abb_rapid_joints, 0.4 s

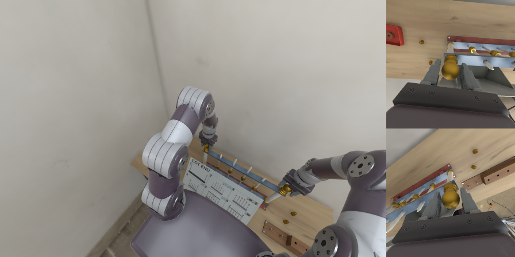R joints 6 24 31 97 -1 28 -167, 431 -230 281, -1 -1 -100, -32 -95 1, 47. L joints 5 20 39 92 0 29 168, 434 219 281, 0 0 -100, -12 -99 0, 47. Torso joints 859. Base. Camera 9 42 972, 55 36 -76, 55 -84 0
T_ROB_R: MoveAbsJ [6.0,24.4,31.0,96.8,-1.0,28.1,-166.7], vmax, fine, tool0;
T_ROB_R: g_MoveTo 46.9;
T_ROB_L: MoveAbsJ [4.8,20.0,38.9,91.5,0.3,29.2,167.7], vmax, fine, tool0;
T_ROB_L: g_MoveTo 47.3;
Set_torso [858.7];
Set_base [0.0,0.0,0.0];

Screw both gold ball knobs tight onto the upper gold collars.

T_ROB_R: MoveAbsJ [6.2,24.3,31.1,97.0,-0.5,27.6,-167.3], vmax, fine, tool0;
T_ROB_R: g_MoveTo 7.7;
T_ROB_L: MoveAbsJ [4.7,20.1,38.9,91.4,0.3,29.3,167.7], vmax, fine, tool0;
T_ROB_L: g_MoveTo 9.7;
Set_base [-0.1,-0.1,0.0];
